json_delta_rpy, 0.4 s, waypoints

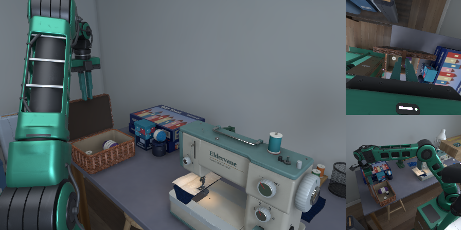R 636 503 271, 0 2 -100, 100 5 0, 14. Camera 175 -530 574, 65 68 -34, 73 -69 0

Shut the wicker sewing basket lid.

{"arm": {"position": {"x": 3.7, "y": -72.8, "z": -12.9}, "rotation": {"roll": 3.4, "pitch": 0.2, "yaw": 0.0}, "grip": 0.10}}
